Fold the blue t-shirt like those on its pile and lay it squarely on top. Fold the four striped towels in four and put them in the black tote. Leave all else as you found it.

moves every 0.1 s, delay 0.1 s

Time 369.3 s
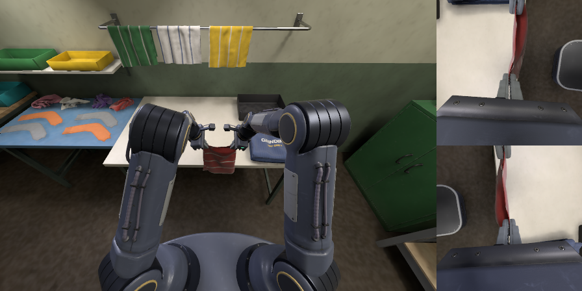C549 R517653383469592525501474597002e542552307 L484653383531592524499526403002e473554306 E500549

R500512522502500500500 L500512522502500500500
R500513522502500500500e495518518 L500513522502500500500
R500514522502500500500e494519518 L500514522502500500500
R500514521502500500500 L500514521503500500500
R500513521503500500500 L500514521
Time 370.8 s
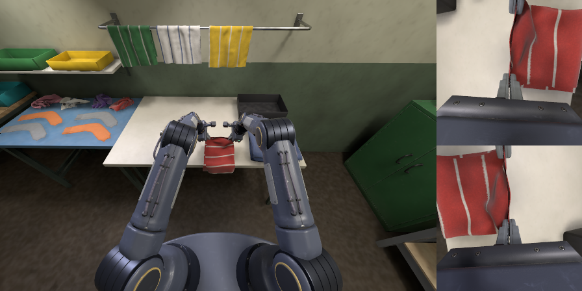C549 R517674417470588535500463593002e539581329 L485674417531588535500537407002e471584328 E500549

hold
hold
hold
hold
hold
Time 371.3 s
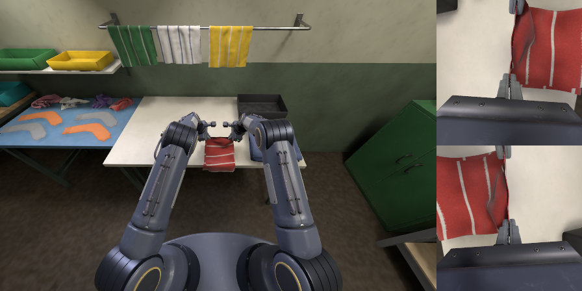C549 R517675417470588536500462593002e540581329 L485675418531588536499538407002e471584328 E500549

hold
hold
hold
hold
hold
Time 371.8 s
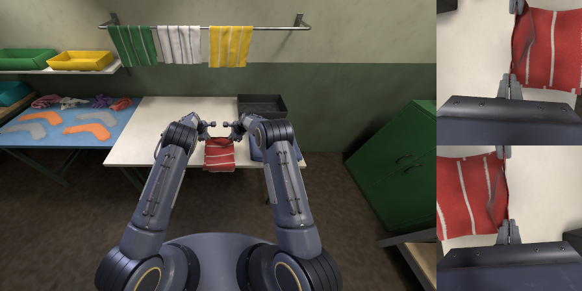C549 R517675417470588536500462593002e540581329 L485675418531588536499538407002e471584328 E500549

hold
hold
hold
hold
hold
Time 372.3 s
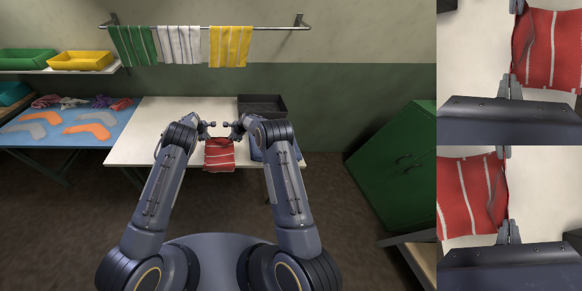C549 R517675417470588536500462593002e540581329 L485675418531588536499538407002e471584328 E500549

R500500502501500500500 L499500503501500500500
R500500506502500500500 L499500507502500500500
R501501510503500501500 L499501510503500500500
R501501511503500501500 L499501512503500500500
R501501511503500500500 L498501512503500500500
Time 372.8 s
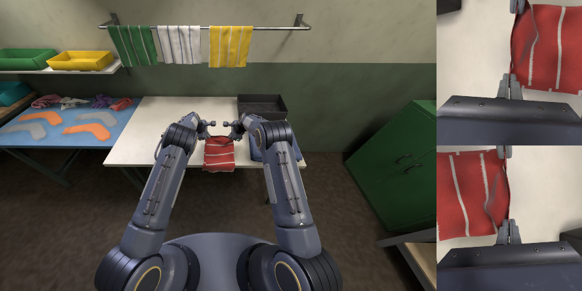C549 R517675422469587539501459591002e540584331 L484675422531587538499541409002e470588330 E500549

R500500509503500500500 L498500510503500500500
R501500507 L499500507503500500500
R501499505502500500500 L500500505
hold
hold
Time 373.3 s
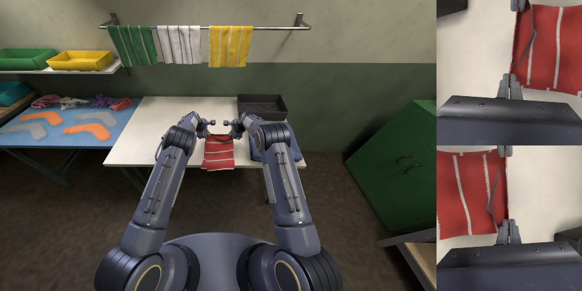C549 R518676425469585542500456590002e541587332 L484676426531586541499544410002e469591331 E500549

hold
hold
hold
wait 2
R500496495501500500500 L499495495502500500500
R500493491503500500500 L499492490503500500500e504486494
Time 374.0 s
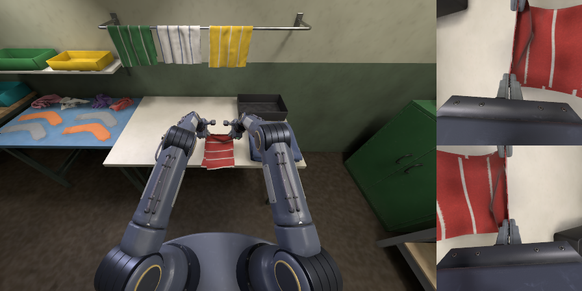C549 R518676425469585542500456590002e541586331 L484676426531585542499544410002e469589330 E500549

R500489486504500500500 L500488485504500500500
R500488483505501500500e502478490 L500488482505500500500
R500489482505501500500 L499489481506499500500
R500491481505500499500 L499491480506500500500
R500494480506500499500 L500494479505500500500
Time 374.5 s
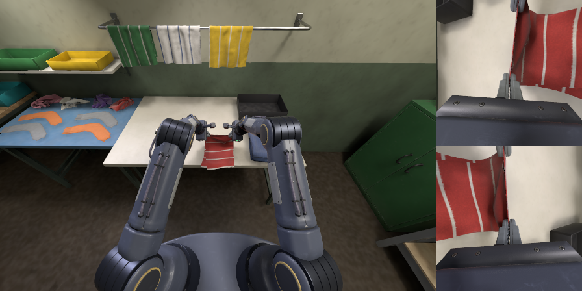C549 R518670418469581549501449586002e544573326 L484670418531581550500552415002e467575324 E500549

R500496480507500500500 L500496479506500500500
R500498479508500500500 L500499479508500500500
R499500480508500500500 L499502479508500500500e448493501
R499502484506500500500 L499508481e436507505
R500502489505499500500 L500505486503501500500e430519507
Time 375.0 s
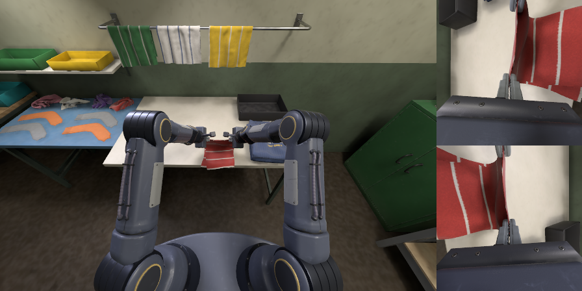C549 R517670407470574560501437578002e558569323 L484670407531574559500562422002e444569323 E500549

R500501491504499500500 L500499492505501500500e441523505
R500501491504500500500 L500499491504500500500e456522502
R500503489504500500500 L500500490505500500500e465523501
R501506485506500500500 L500504486507500500500e466526501
R501507482508500500500e535523503 L500506483509500500500e470527501
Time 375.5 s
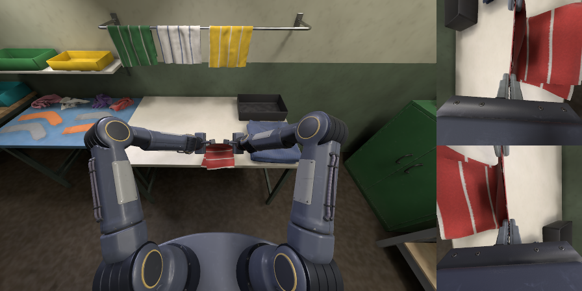C549 R517671402470569565500431573002e570573323 L484671402531570565499568427002e419581324 E500549

R501507481509500500500e533526503 L500507482510500499500e476526501
R500508481510500500500e527527504 L500508482510500499500e482525501
R500509482510500500500e521528505 L500510482510500500500e485526502
R500511483510500500500e517530505 L500511483510500500500
R500512484510500501500e515531505 L500512484510500500500
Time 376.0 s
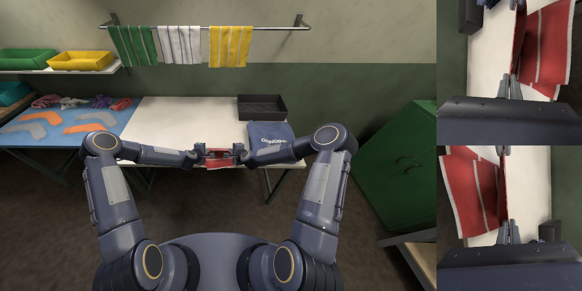C549 R517676392470557576500420560002e584587325 L484676392531557576500580440002e408595324 E500549

R500512485510500500500 L500512485510500500500
R500512485510500500500 L500513485510500500500
R500514485511500500500 L500514484511500500500
R500514486512500500500 L500513485512500500500
R500512488512500500500 L500512486511500500500
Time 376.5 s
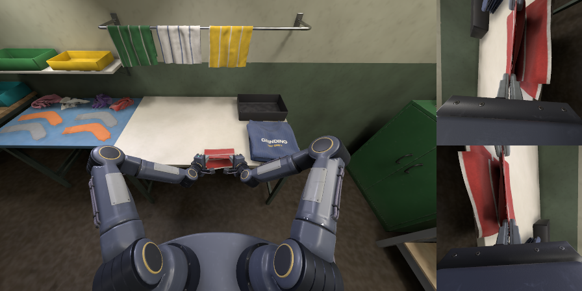C549 R517683385470541586500410544002e588604328 L484683385531541586500590457002e404613325 E500549

R500511489510500500500 L500511488510500500500e497535497
R500509491508501500500 L500509490509500500500
R500507493507500500500 L500506493507500500500
R500503496505500500500 L500503496504500500500
L500502498502500500500
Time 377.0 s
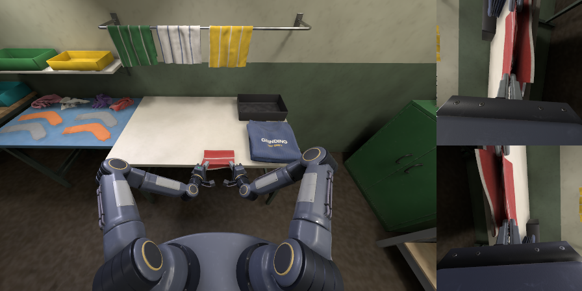C549 R517688380470527591500404528002e588616329 L484688380531527591500596471002e403626324 E500549

R500500498
hold
hold
R500499500500500500514 L500499499500500500513
hold
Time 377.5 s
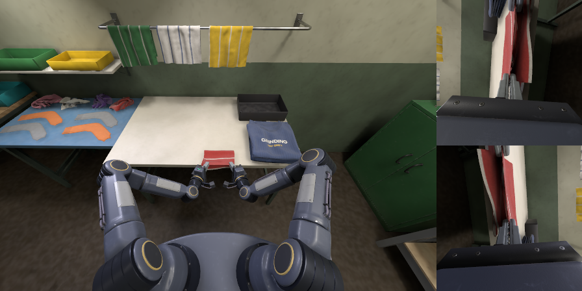C549 R517689380470526592500404528002e588616329 L484688380531526591500596473002e403626324 E500549

hold
hold
hold
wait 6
R501500500
hold
